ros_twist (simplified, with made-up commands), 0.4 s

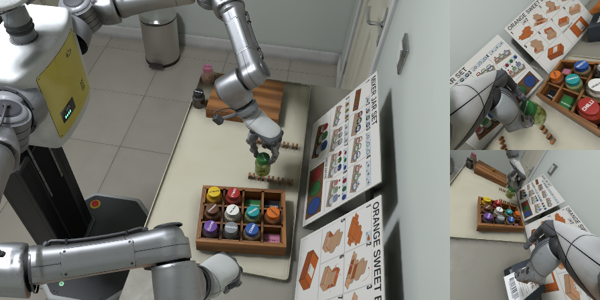R 614 -444 194, -1 0 -100, 57 82 -1, 32, tips 13 17 134, 16 84 135, 7 47 80, -11 44 72. L 677 -19 139, 5 -2 -100, -93 35 -6, 19, tips 14 -24 134, 16 -70 136, 7 -48 68, -11 -47 60. Base. Camera 694 -827 1099, -11 64 -76, 99 16 0

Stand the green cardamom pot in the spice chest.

right_twist: {linear: {x: 0.000, y: 0.000, z: 0.000}, angular: {x: 0.00, y: 0.00, z: 0.00}}
right_gripper: {position: 0.031}
right_thumb: {thumb_x: 0.000, thumb_y: 0.000, thumb_z: 0.000}
right_index: {index_x: 0.000, index_y: 0.000, index_z: 0.000}
right_middle: {middle_x: 0.000, middle_y: 0.000, middle_z: 0.000}
right_ring: {ring_x: 0.000, ring_y: 0.000, ring_z: 0.000}
left_twist: {linear: {x: -0.036, y: -0.190, z: -0.028}, angular: {x: 0.01, y: -0.01, z: -0.21}}
left_gripper: {position: 0.004}
left_thumb: {thumb_x: 0.000, thumb_y: 0.000, thumb_z: 0.000}
left_index: {index_x: 0.000, index_y: 0.000, index_z: 0.000}
left_middle: {middle_x: 0.000, middle_y: 0.000, middle_z: 0.000}
left_ring: {ring_x: 0.000, ring_y: 0.000, ring_z: 0.000}
cmd_vel: {linear: {x: 0.000, y: 0.000}, angular: {z: 0.000}}
